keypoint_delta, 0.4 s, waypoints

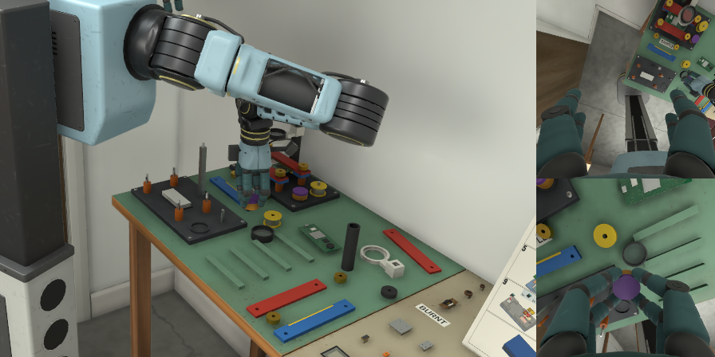R 19 671 1239, 1 100 0, 24 0 -97, 11, tips 19 -12 130, 19 15 130, -19 14 131, -19 -13 130. L -231 320 1449, 0 100 0, 86 0 -50, 112, tips 19 66 131, 19 -66 131, -19 -66 131, -19 66 131. Base. Camera 759, 4 45 89, 100 -8 0

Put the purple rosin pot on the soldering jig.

R401523487499501489494501510t499511495i501483492m501482492r501514494 L500500500499500501499501501 B500500500
